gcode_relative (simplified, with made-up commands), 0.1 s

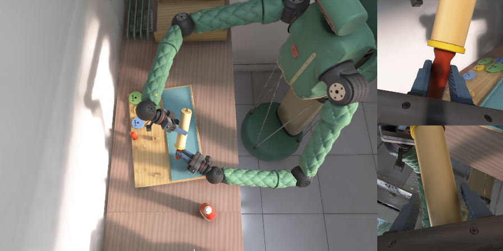R 803 97 314, -59 40 -70, 1 -87 -50, 64. L 853 167 198, 57 -80 20, -56 -56 -61, 27. Base. Camera 875 544 1607, -8 -33 -94, -93 37 -5

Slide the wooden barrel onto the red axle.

T1 G91 G1 X1.7 Y-1.4 Z1.6
T2 G91 G1 X0.0 Y0.0 Z0.0 A0.0 B0.0 C0.0 S0.0
